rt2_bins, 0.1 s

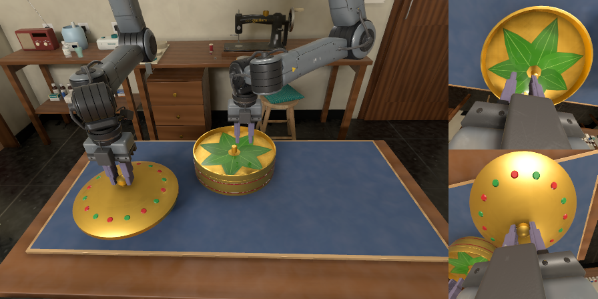R 324 -213 151, 0 0 -100, -1 -100 0, 27. L 120 93 131, 0 0 -100, 0 -100 0, 29. Base. Camera 793 72 596, -80 -5 -60, -4 100 -3

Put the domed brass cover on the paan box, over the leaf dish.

0 118 142 132 128 128 128 253 130 141 130 128 128 128 71 128 128 128
